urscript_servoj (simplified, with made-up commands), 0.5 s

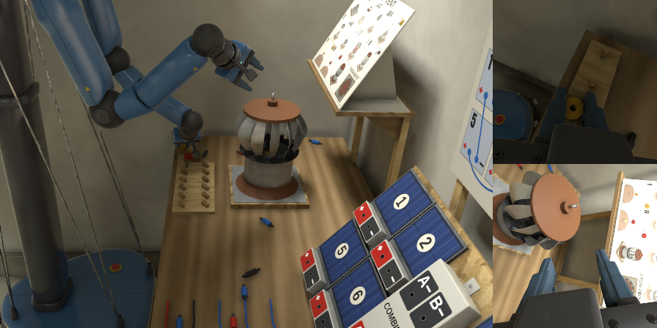R joints 13 14 120 46 -98 -122, 566 -160 448, 52 62 -59, 48 36 80, 52. L joints -20 5 58 -35 -93 132, 356 253 36, -19 68 -71, 97 25 -1, 23. Torso joints 804. Base. Camera 451 -1423 893, 8 87 -49, 100 -6 4
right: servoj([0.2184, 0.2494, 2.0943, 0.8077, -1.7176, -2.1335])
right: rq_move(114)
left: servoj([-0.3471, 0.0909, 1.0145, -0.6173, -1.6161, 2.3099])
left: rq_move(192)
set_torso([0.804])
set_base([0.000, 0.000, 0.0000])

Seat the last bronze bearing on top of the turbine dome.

right: servoj([0.2182, 0.2498, 2.0927, 0.8076, -1.7170, -2.1339])
left: servoj([-0.4775, -0.0085, 1.4338, -0.7152, -1.7484, 1.9717])
left: rq_move(255)
